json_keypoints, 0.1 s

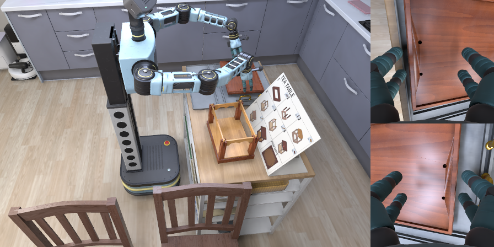R 636 20 75, 25 25 -94, -3 -97 -26, 79, tips 19 -48 131, 19 47 131, -19 48 131, -19 -48 132. L 644 265 77, 24 -26 -94, -3 -96 26, 79, tips 18 48 131, 19 -48 131, -19 -48 131, -19 48 131. Base. Camera 155 -1130 1076, 7 66 -75, 99 -11 0
{"right": {"points": [606.2, -9.5, 187.8, 637.5, 67.9, 88.3, 634.8, -28.1, 62.5], "thumb": [18.5, -48.2, 130.9], "index": [18.6, 47.4, 131.4], "middle": [-18.6, 48.3, 131.4], "ring": [-18.6, -47.9, 131.6]}, "left": {"points": [615.2, 296.1, 189.3, 642.2, 216.9, 90.1, 645.4, 312.4, 64.1], "thumb": [18.4, 47.7, 131.4], "index": [18.6, -47.6, 131.4], "middle": [-18.6, -48.0, 131.3], "ring": [-18.6, 47.9, 131.3]}, "base": [0.0, 0.0, 0.000]}

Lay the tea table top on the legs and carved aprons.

{"right": {"points": [604.8, -10.5, 175.3, 636.1, 67.1, 75.9, 633.4, -29.1, 50.0], "thumb": [18.5, -48.2, 131.3], "index": [18.6, 47.6, 131.4], "middle": [-18.6, 48.3, 131.9]}, "left": {"points": [614.2, 296.3, 174.6, 641.2, 217.2, 75.3, 644.4, 312.9, 49.4], "thumb": [18.4, 47.2, 131.3], "index": [18.6, -47.2, 131.3], "middle": [-18.6, -48.3, 131.3], "ring": [-18.6, 48.4, 131.1]}, "base": [-0.1, -0.1, 0.000]}
